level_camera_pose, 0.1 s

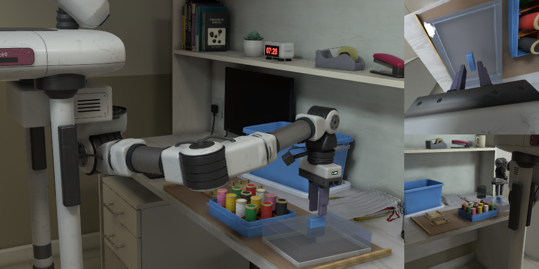R 293 468 1282, 1 100 0, -42 1 91, 26. Base. Camera 579, 0 22 98, 100 -1 0
R573617570501600500458501591026 B500500500

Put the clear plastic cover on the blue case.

R573619571
